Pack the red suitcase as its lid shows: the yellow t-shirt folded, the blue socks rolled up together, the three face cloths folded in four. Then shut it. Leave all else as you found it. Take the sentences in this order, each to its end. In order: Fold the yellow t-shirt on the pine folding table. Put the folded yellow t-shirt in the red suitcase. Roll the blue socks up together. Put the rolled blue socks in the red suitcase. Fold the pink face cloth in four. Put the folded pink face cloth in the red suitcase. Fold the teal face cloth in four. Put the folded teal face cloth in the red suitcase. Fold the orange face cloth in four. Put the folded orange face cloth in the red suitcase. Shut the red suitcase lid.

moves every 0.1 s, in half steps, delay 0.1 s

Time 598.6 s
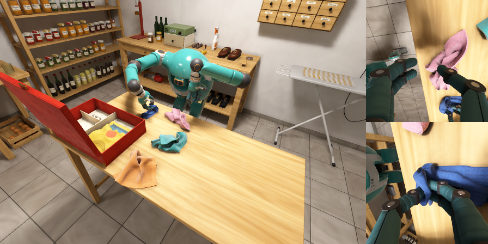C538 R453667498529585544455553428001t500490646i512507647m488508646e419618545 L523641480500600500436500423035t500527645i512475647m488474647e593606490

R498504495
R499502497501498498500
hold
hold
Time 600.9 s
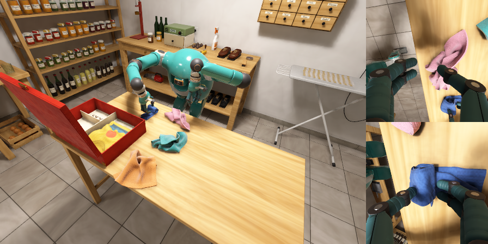C538 R452667494518592535458540419037t500472645i512526646m488527646e421615545 L523641480500600500436500423035t500527645i512475647m488474647e593606490

R499498497488500508500
R498498495489500506500
R498498495489500506500
R496498494489500506500
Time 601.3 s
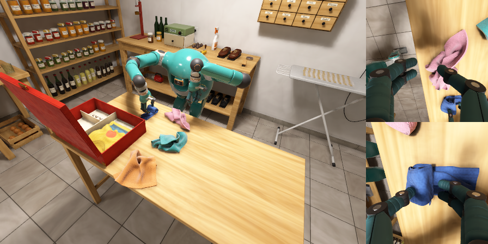C538 R451667493514595527456530415039t500471645i512527646m488527646e417612547 L523641480500600500436500423035t500527645i512475647m488474647e593606490

R496500494489500506500
R495500491489500506500
R496500494
hold
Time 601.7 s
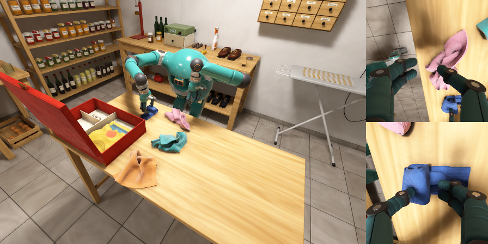C538 R450667491509598517455520413039t500471645i512527646m488527646e415610549 L523641480500600500436500423035t500527645i512475647m488474647e593606489

hold
hold
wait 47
R501500503 B501500500
R504500506 B504500500
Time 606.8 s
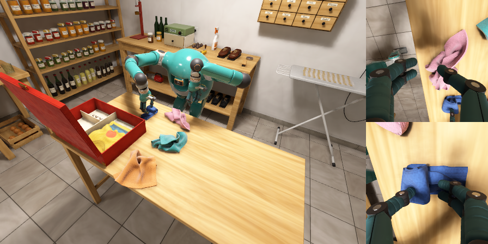C538 R450667491509598517455520413039t500471645i512527646m488527646e415610549 L523641480500600500436500423035t500527645i512475647m488474647e593606489

R505502509 B506500500
R506502511500502500500 B508500500
R508500517 B510500500
R510498520 B511500500
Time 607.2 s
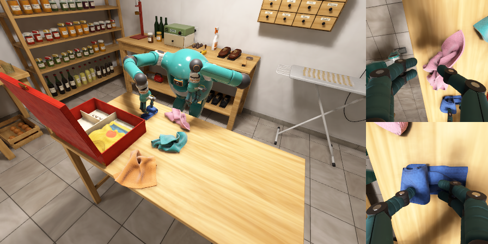C538 R450667491509598517454519413039t500471645i512527646m488527646e411610547 L521641477500600500436500423035t500527645i512475647m488474647e591606487

R512502521 B513500500
R513502524 B514500500
R513500524 B515500500
R514500526 B515500500
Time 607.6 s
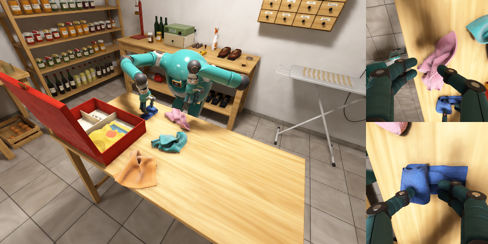C538 R450667491509598517454519413039t500471645i512527646m488527646e407610545 L518641472500600500436500423035t500527645i512475647m488474647e589606483

R516500527e487492509 B516500500
R516500527e491492509 B516500501
R514498526e493494506 B516500501
R512502526e493496506 B515500500
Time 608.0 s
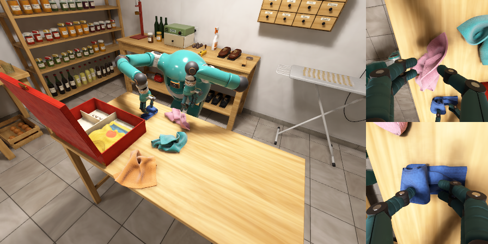C538 R450667491509598517454519413039t500471645i512527646m488527646e401609541 L515641466500600500437500423035t500527645i512475647m488474647e586606477

R513498524500500500500 B514500500
R511500523 B513500500
R510500520 B511500500
R509500518 B509500500
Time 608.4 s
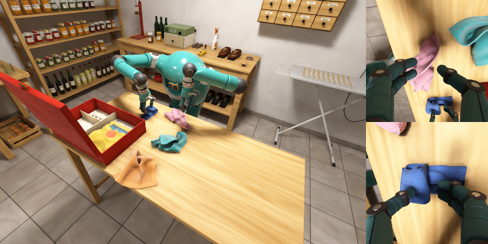C538 R450667490509598517454519413039t500471645i512527646m488527646e396608537 L512641461500600500437500423035t500527645i512475647m488474647e583607472

R507500514 B508500500
R505500509 B506500500
R505500504 B504500500
R503500504
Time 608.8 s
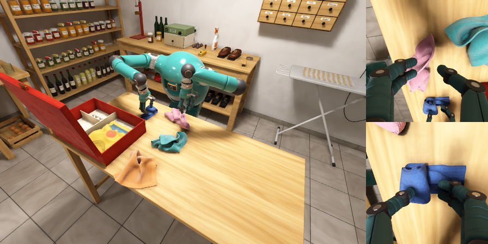C538 R449667490509598517454519413039t500471645i512527646m488527646e393607535 L511641458500600500437500423035t500527645i512475647m488474647e581607469

hold
hold
hold
hold
R500494500497500501500t500499500i500502500m500502500
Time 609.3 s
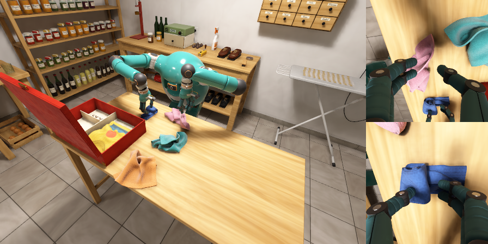C538 R450667490509598517454519413039t500471645i512527646m488527646e393608535 L511641458500600500437500423035t500527645i512475647m488474647e581607468

R502488501495500502500
R503484504494500504500
R503484504493500506500
R503486504491500505500
